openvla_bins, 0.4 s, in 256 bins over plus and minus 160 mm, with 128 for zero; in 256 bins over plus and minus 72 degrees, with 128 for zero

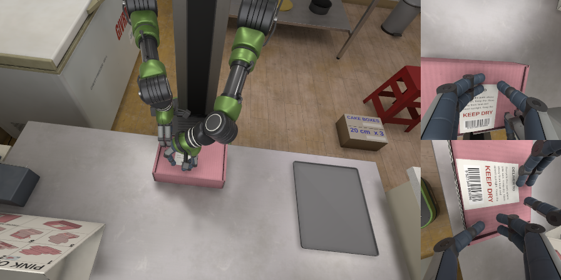R -149 3 861, 0 82 57, -5 57 -82, 20, tips 0 -19 145, 12 18 146, -12 18 146. L -104 79 815, -29 58 76, -95 -24 -18, 21, tips 0 19 145, 12 -18 147, -12 -19 148. Base. Camera 1624, 8 -51 -85

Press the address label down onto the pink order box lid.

128 129 128 128 128 128 78 128 128 128 128 128 128 128 128 128 150 123 118 131 128 128 48 128 128 128 128 128 128 128 134 126 128 128 128
